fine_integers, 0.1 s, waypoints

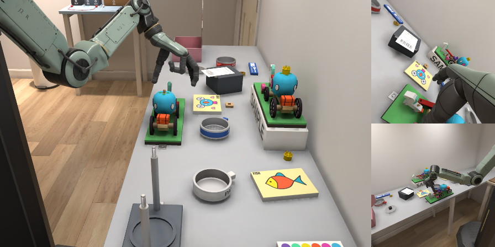R 83 596 115, 11 -18 -98, 82 57 -1, 115, tips 19 -12 148, 30 123 150, 8 124 150, -13 49 80. Base. Camera 802 -231 558, -55 68 -49, 78 63 0
8318,59639,11464,13686,26197,-1599,11520,1940,-1240,14760,3043,12344,14960,803,12411,14995,-1337,4859,7994,0,0,0

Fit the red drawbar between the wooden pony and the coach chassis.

9108,59431,10789,13614,26197,-2296,9243,1935,16,14908,3033,10918,15029,797,10921,14996,-1335,4859,8006,-6,0,-5
